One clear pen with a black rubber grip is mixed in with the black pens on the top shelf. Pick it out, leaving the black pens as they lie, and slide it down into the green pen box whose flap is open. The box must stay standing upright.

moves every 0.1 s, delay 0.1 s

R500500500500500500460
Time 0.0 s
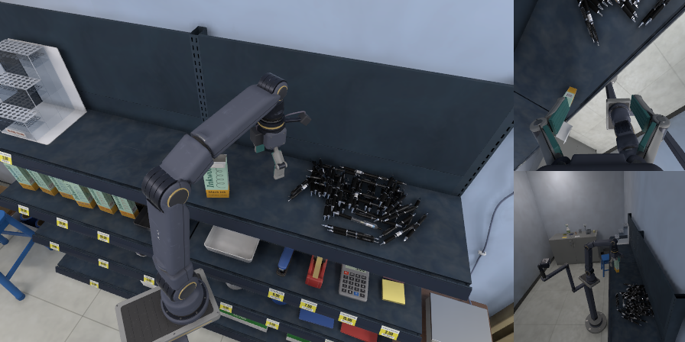C547 R510649398500600500545500411096e460614346

R503502499500501500460
R509505498500503500460
R518509497500507501500
R527513495500510501460
R535518494500513501460
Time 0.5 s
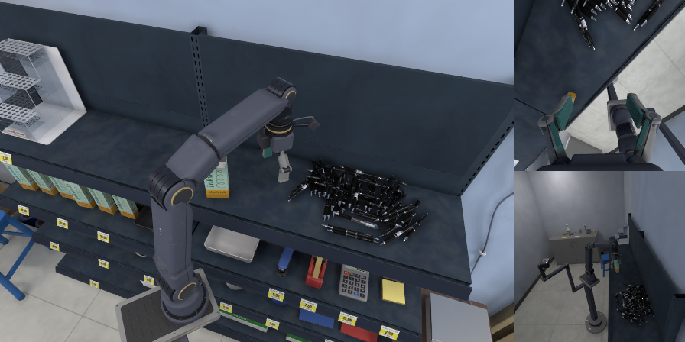C547 R516652397499600500538500408082e462614347

R542521492500515500460
R545522491500516500460
R545523491500517501461
R545523492500517501500
R546523492500517500500
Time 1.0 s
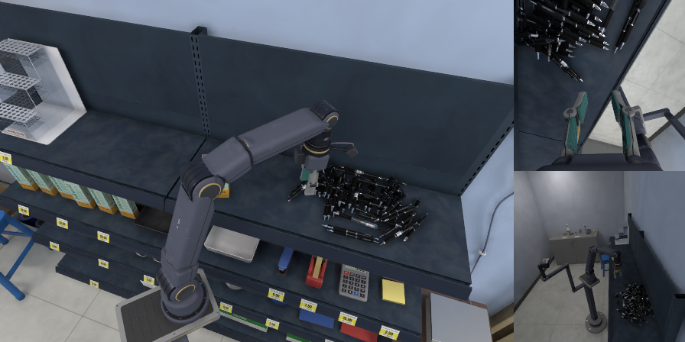C547 R539664392497600500509501400036e475618354

R546523492500517500500
R545523492500517500500
R544522492500516500500
R543521492500515500500
R538519493500513500500
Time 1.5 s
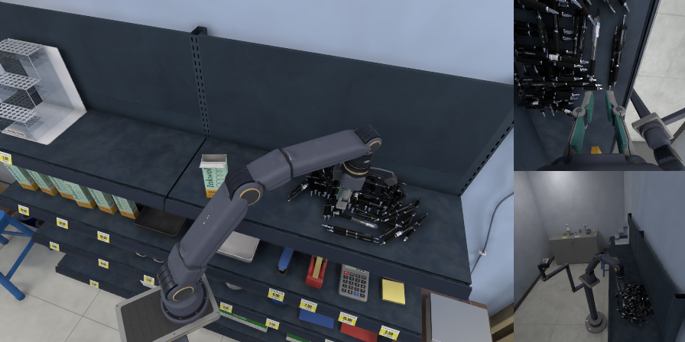C547 R566678388495600501475500403020e500632362

R532517494500511500500
R524512496500508500500
R517508498500505500500
R509504499
hold
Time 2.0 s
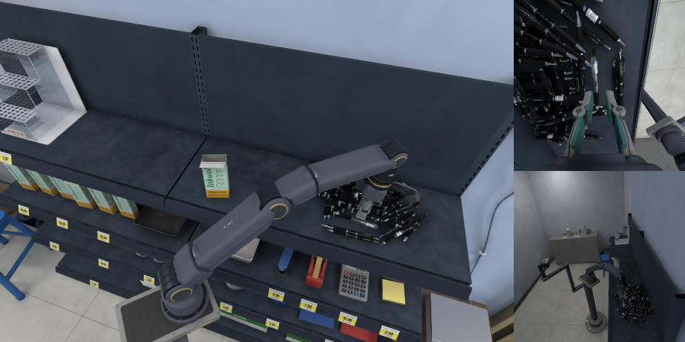C547 R578684386494600502462500407020e512645363

hold
R500500500
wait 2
R503504500
R505508499
R507514499500500499500
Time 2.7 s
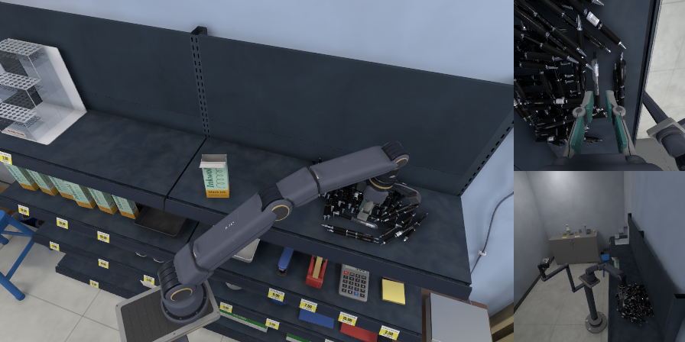C547 R579686385495600502463500407020e513646363

R508517499
R506517499499500499500
R504515499
R501513500
R500511500
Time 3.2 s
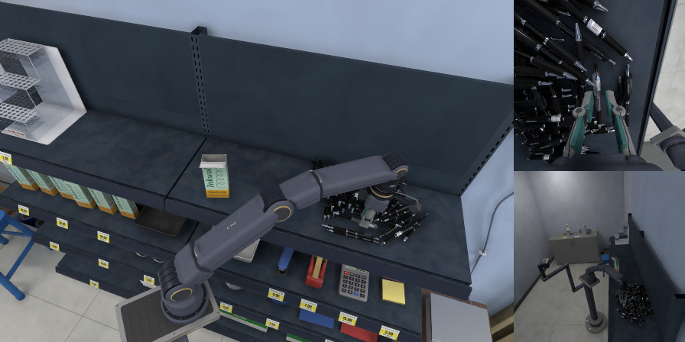C547 R582694385496600501462499407020e513647363

R500508501
R500505500
R500502500
hold
hold
hold
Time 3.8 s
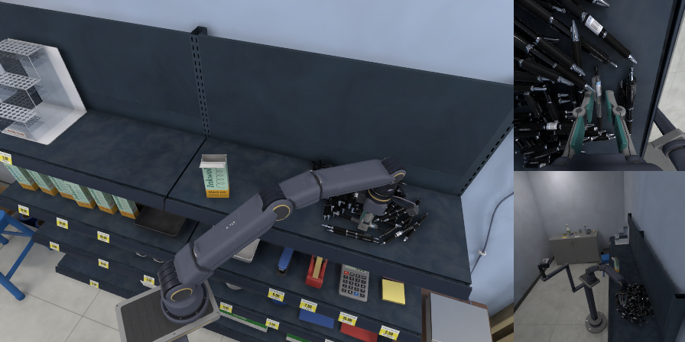C547 R582697385496600501462499407020e513646363

R500500500500500500480
hold
hold
hold
hold
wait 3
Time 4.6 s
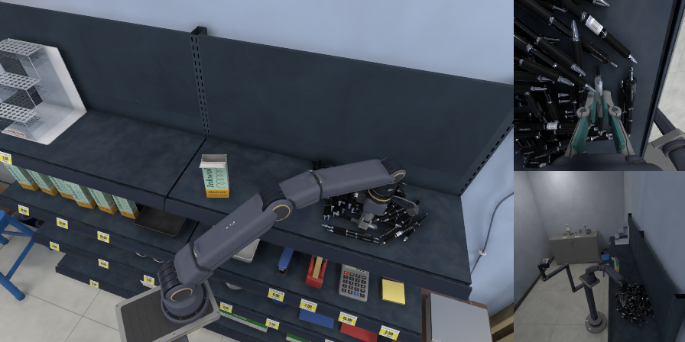C547 R582697385496600501462500407010e513646363

R500499500
R499497499
R497494497
R496490495
R495484495
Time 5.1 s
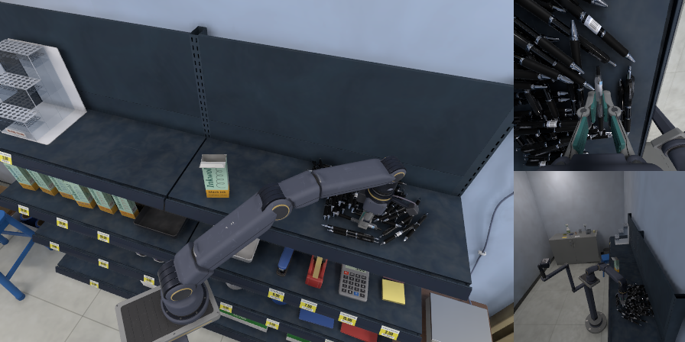C547 R581696385496600501463500407010e512645363

R493480496
R494480498
R496484500
R497490501
R499496500
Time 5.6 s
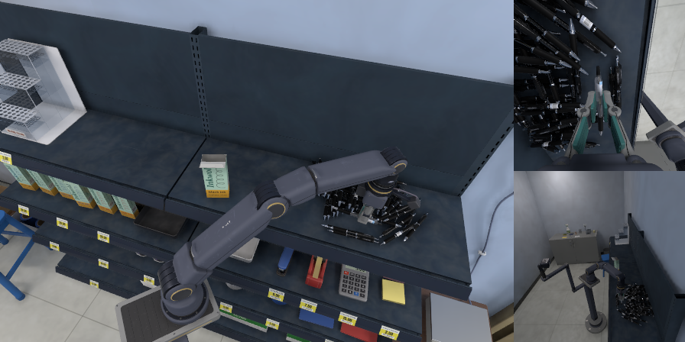C547 R578686383496600501462500407010e510642362

R500499500
hold
hold
R496497501500500498500
R492492503500499496500
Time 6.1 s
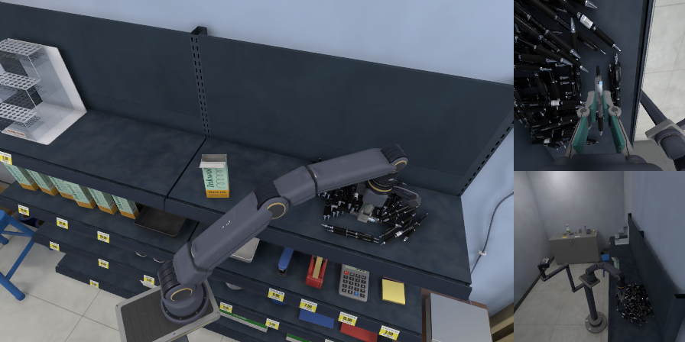C547 R578685383496600501462500407010e510642362

R486486504499498494500
R480481506499498492500
R473474508498497489500
R468469510498497487500
R465467511498497486500
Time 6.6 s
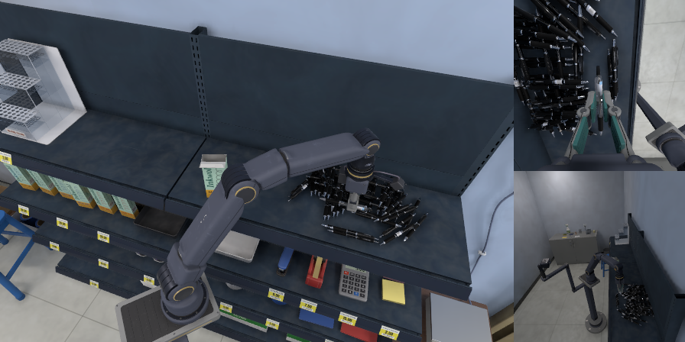C547 R567674386513599499467503406010e493628361

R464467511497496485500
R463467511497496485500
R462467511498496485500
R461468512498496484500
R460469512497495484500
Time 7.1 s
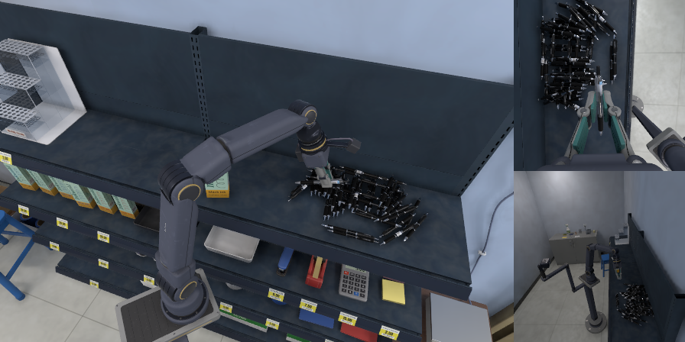C547 R544654393545589497477509403010e462614347

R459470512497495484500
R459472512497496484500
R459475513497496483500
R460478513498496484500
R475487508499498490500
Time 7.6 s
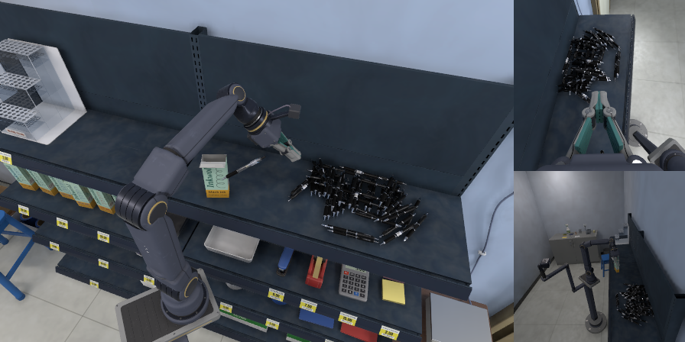C547 R523641399569572498487510401000e452613336

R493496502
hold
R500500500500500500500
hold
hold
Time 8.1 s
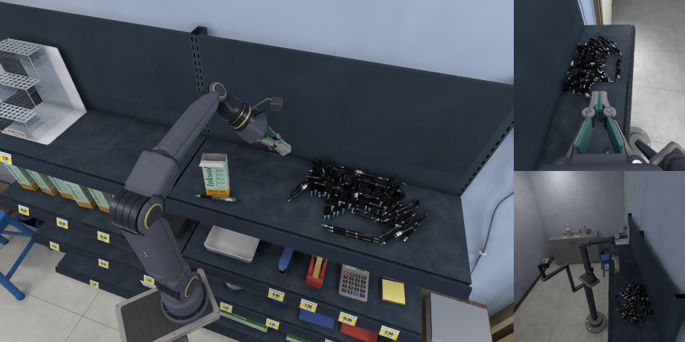C547 R519638400574568499489510401000e450613333

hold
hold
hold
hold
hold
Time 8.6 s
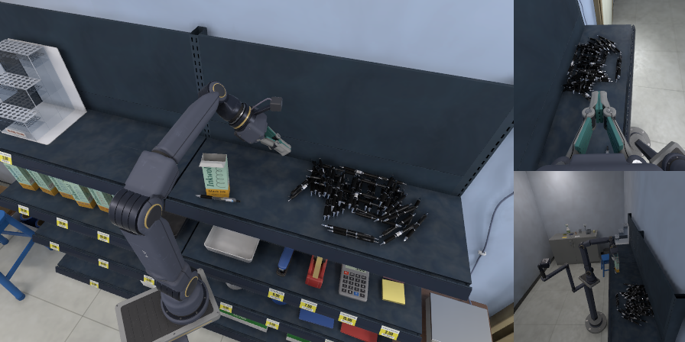C547 R519638400574568499489510401000e450613333

R500501500499498500522
R499502500499495500500
R498503501499491500500
R497504501497488500500
R496505501496484500500
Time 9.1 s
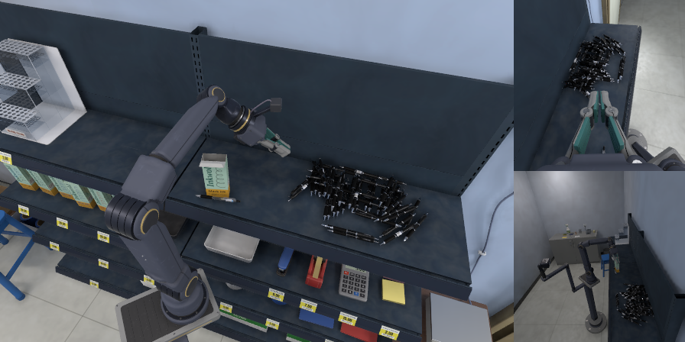C547 R519639400573568505499508400006e449613331

R495506502496482500500
R495507502496482500500
R494508502496481499500
R494509502496481500500
R494509502496481500500
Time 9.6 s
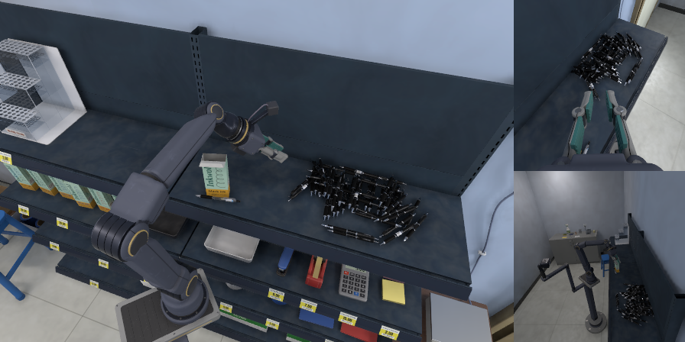C547 R515644402568568526537499407022e446615320

R493509502496482500500
R493509501496482500500
R493510501496481500500
R493510502496481500500
R493510502496481500500
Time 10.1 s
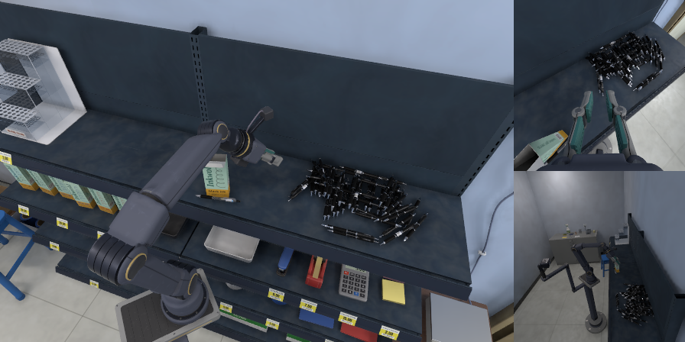C547 R512648402557570542564493424022e447617313

R492511501496481500500e505504489
R492511501496482500500e502503493
R493511502496482500500e501502496
R493511502496481500500e501501498
R492511501496481500500e501500499
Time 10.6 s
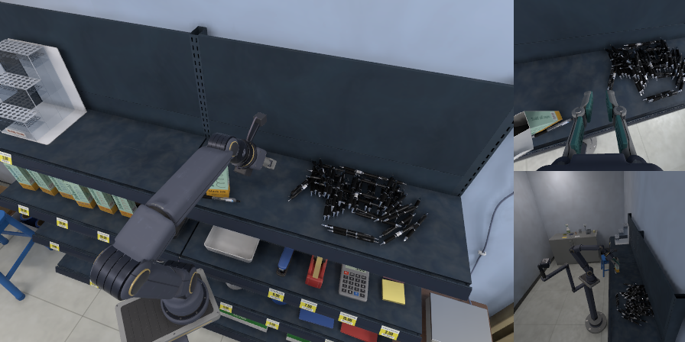C547 R507655404538574555589487455022e449619308

R492510501496481499500e501500500
R493510501496481499500e502499503
R493511501495481500500e503498505
R492512501495481500500e502497507
R492511501496481499500e501497509
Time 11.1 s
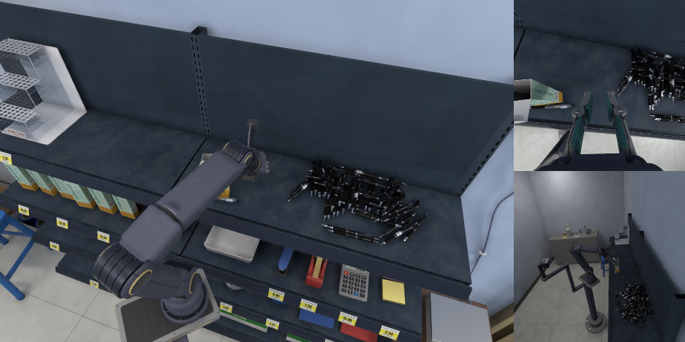C547 R504661404520578559598485487022e450619308

R493511500496482499500e504497509
R493511501496481500500e505496512
R493511501495481500500e503495516
R493511500495481500500e502495517
R493511501496481500500e505496516
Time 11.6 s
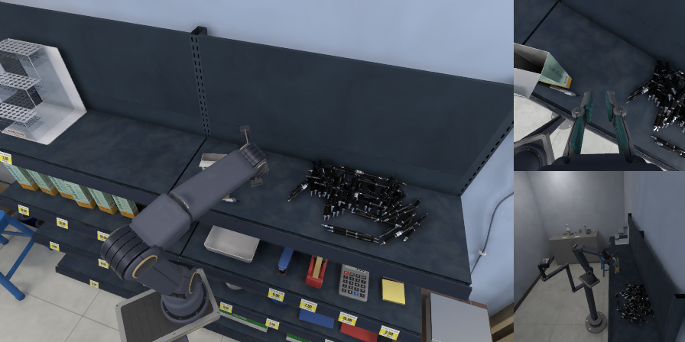C547 R499667404498583555595484528022e452616317

R493511501496481500500e504496518
R493511500496481499500e503496520
R494511500496482499500e505496519
R494511500496482500500
R494510500496481500500
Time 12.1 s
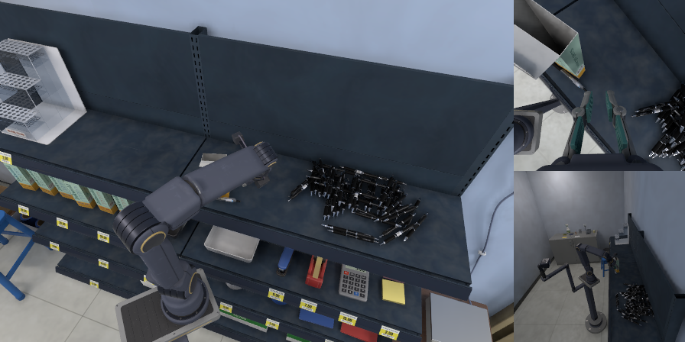C547 R495673405480587545579487560022e454614327

R494510500496481499500
R494510500496482500500
R494510500495481500500
R495510500495481499500
R495510500496482500500
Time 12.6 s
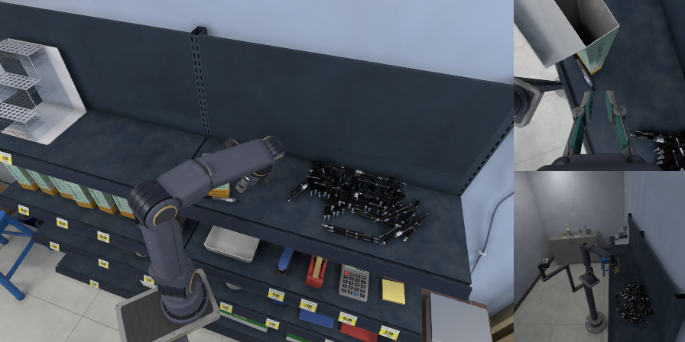C547 R492679405468591527551493585022e457613339

R495510500496482500500
R496510500496482500500
R496508500496483500500
R497507499497486500500
R498505500498490500500
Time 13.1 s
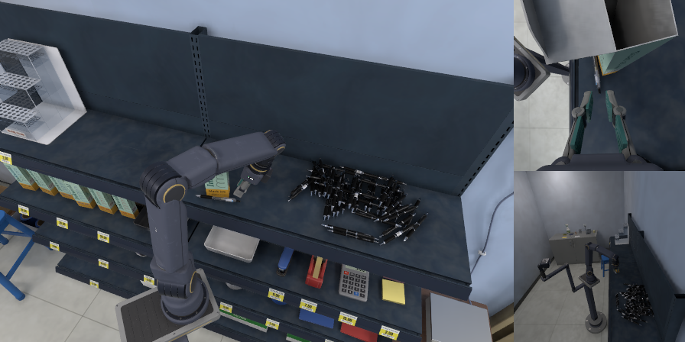C547 R490683405462592511524499597022e458614348

R498503500499494500500
hold
hold
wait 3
R499504500
R497508501
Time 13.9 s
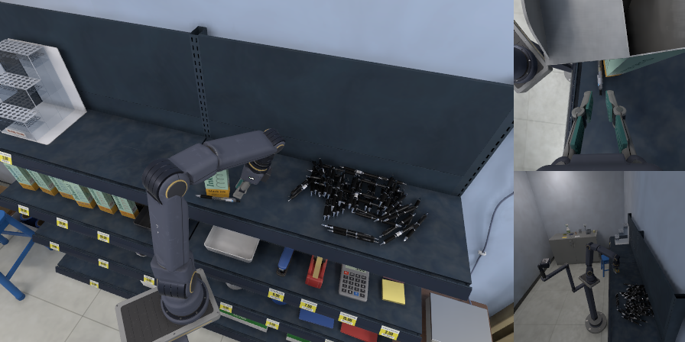C547 R489685404461592507516500599022e459614351

R495513502
R494516501
R494516501
R494514501
R495511501
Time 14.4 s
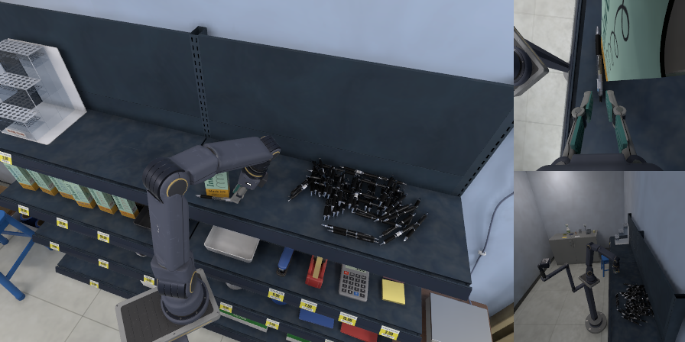C547 R487692405461592507516500599022e459614352

R496509501
R497506501
R498504500
hold
hold
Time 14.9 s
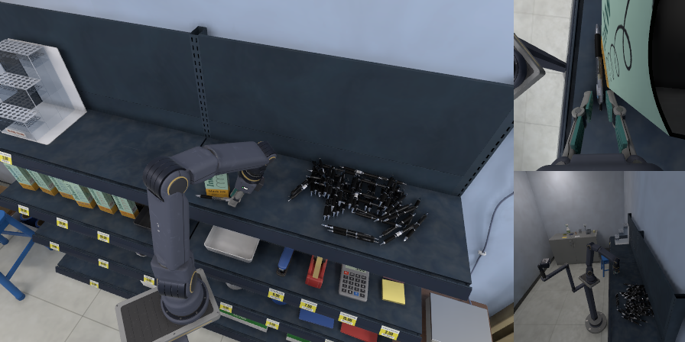C547 R485696405461592507516500599022e459614353

hold
R500500500500499500478
hold
hold
hold
hold
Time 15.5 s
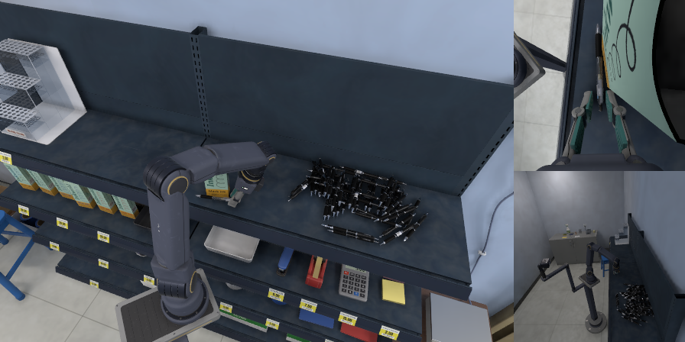C547 R485696405461592506515500599022e459615353

hold
hold
hold
hold
hold
